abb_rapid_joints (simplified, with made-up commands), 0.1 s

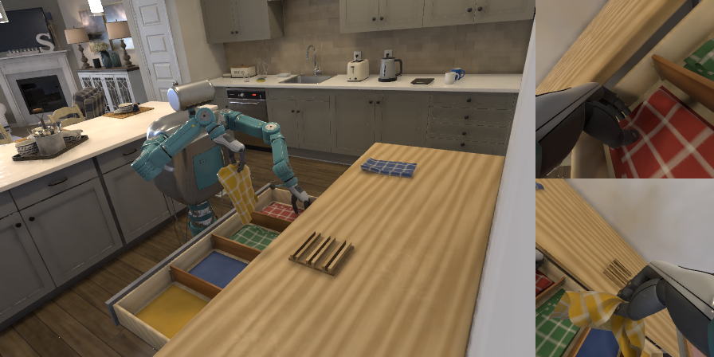R joints 107 46 -64 100 68 -94 47, 581 -238 1117, 5 0 -100, 100 0 5, 2, tips 14 32 126, 22 47 124, 4 50 125. L joints 92 7 -105 58 58 -55 68, 660 41 784, -7 0 -100, -100 0 7, 29, tips 15 -25 124, 21 -68 125, 4 -69 126. Torso joints 234. Base. Camera 1393 -1101 1616, -56 71 -43, 81 58 -11
T_ROB_R: MoveAbsJ [107.0,46.3,-63.9,99.8,67.8,-93.9,47.2], v10, fine, tool0;
T_ROB_R: g_MoveTo 1.5;
T_ROB_R: Set_thumb [13.8,32.0,125.6];
T_ROB_R: Set_index [22.4,46.7,124.4];
T_ROB_R: Set_middle [4.0,50.3,125.4];
T_ROB_L: MoveAbsJ [91.5,6.6,-104.9,58.1,58.0,-54.6,67.6], v10, fine, tool0;
T_ROB_L: g_MoveTo 29.1;
T_ROB_L: Set_thumb [15.3,-24.8,124.3];
T_ROB_L: Set_index [21.4,-68.4,125.2];
T_ROB_L: Set_middle [4.0,-69.5,125.6];
Set_torso [233.9];
Set_base [0.0,0.0,0.0];

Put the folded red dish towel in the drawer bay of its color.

T_ROB_R: g_MoveTo 0.0;
T_ROB_R: Set_thumb [17.0,58.9,115.7];
T_ROB_R: Set_index [19.7,33.9,118.5];
T_ROB_R: Set_middle [4.7,42.3,121.3];
T_ROB_L: MoveAbsJ [93.3,8.3,-104.4,61.9,57.1,-56.2,69.3], v200, fine, tool0;
T_ROB_L: g_MoveTo 29.0;
T_ROB_L: Set_thumb [15.3,-24.5,124.1];
T_ROB_L: Set_index [21.5,-68.4,125.2];
T_ROB_L: Set_middle [4.0,-69.9,124.6];
